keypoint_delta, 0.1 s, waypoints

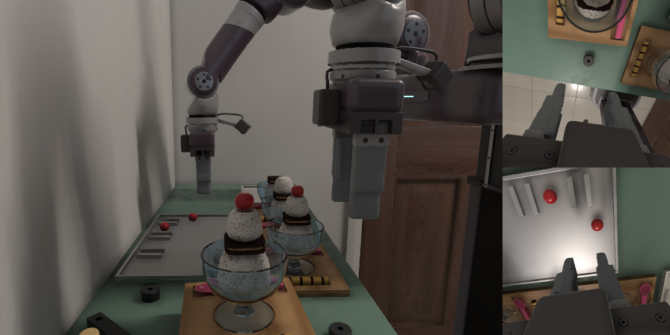R -101 181 764, 1 100 0, -8 0 100, 28. L 111 100 374, -1 100 0, -5 0 100, 53. Base. Camera 272, 0 18 98, 100 -1 0

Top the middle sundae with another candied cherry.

R479517515495500501498500501 L500500499 B500500500
